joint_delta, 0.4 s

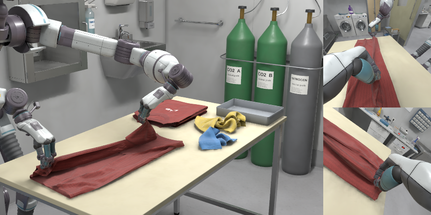R joints 102 63 -102 124 34 -63 79, 638 -235 68, 1 0 -100, 100 0 1, 0, tips 22 54 151, 30 72 154, 5 68 153. L joints 94 41 -75 65 120 -94 -55, 722 247 129, -50 1 -87, -2 100 3, 0, tips 20 -49 153, 26 -60 154, 5 -62 155. Torso joints 471. Base. Camera 1918 -1256 764, -56 77 -29, 81 59 0

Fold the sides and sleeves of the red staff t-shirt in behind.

R505513501524501488503500t502517492i499483493m501494497 L494570507635521525564501t505473489i503517493m502511495 T499
